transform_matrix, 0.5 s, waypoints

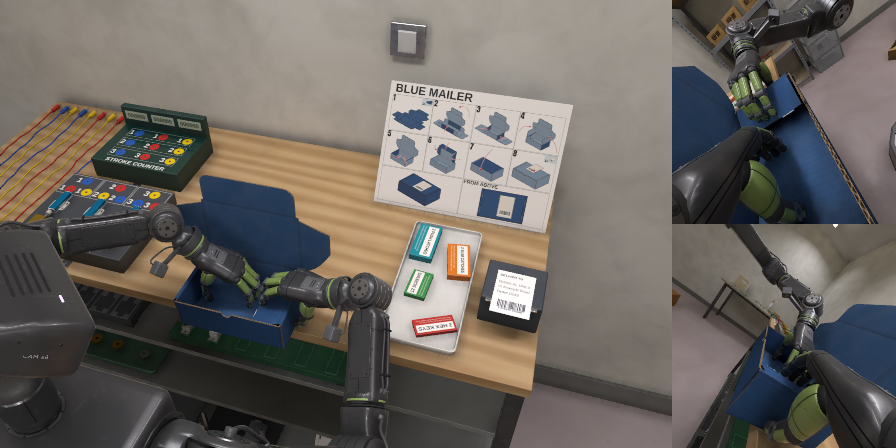R 492 -103 892, 6 47 -88, 10 87 48, 66, tips 15 8 125, 21 89 126, 4 89 125, -12 87 121, -27 85 110. L 511 27 867, 1 -1 -100, -14 99 -1, 75, tips 15 -1 124, 21 -90 125, 4 -90 125, -12 -91 121, -28 -93 108. Base. Camera -247 -487 1868, 70 25 -67, 31 -95 -3
right matrix: -0.993 0.096 0.063 0.492 0.115 0.874 0.473 -0.103 -0.009 0.477 -0.879 0.892; gripper: 0.066; thumb: 0.015 0.008 0.125; index: 0.021 0.089 0.126; middle: 0.004 0.089 0.125; ring: -0.012 0.087 0.121; little: -0.027 0.085 0.110
left matrix: -0.991 -0.136 0.013 0.511 -0.137 0.991 -0.013 0.027 -0.011 -0.015 -1.000 0.867; gripper: 0.075; thumb: 0.015 -0.001 0.124; index: 0.021 -0.090 0.125; middle: 0.004 -0.090 0.125; ring: -0.012 -0.091 0.121; little: -0.028 -0.093 0.108
base: 0.000 0.000 0.000

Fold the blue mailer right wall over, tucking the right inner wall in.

right matrix: -0.997 0.071 0.030 0.491 0.078 0.922 0.380 -0.106 -0.001 0.381 -0.925 0.884; gripper: 0.043; thumb: 0.015 0.015 0.125; index: 0.021 0.083 0.126; middle: 0.004 0.083 0.125; ring: -0.012 0.086 0.121; little: -0.028 0.084 0.109
left matrix: -0.991 -0.134 0.008 0.510 -0.134 0.991 -0.028 0.029 -0.004 -0.029 -1.000 0.853; gripper: 0.070; thumb: 0.015 -0.004 0.125; middle: 0.004 -0.091 0.126; little: -0.028 -0.092 0.108
